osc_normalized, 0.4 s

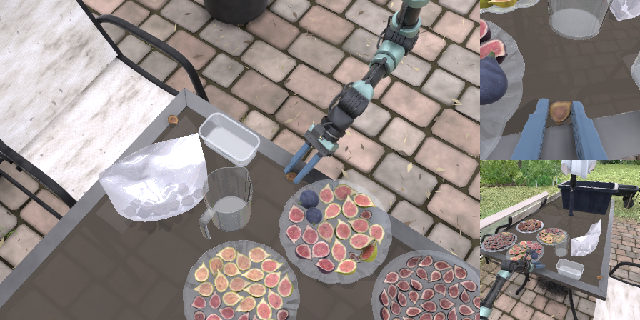R 506 -41 17, 74 -20 -64, -26 -96 0, 26. Camera 1123 333 1442, -35 -32 -88, -60 80 -5

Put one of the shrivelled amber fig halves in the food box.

[0.017, -0.118, 0.176, 0.027, 0.025, -0.286, 0.39]
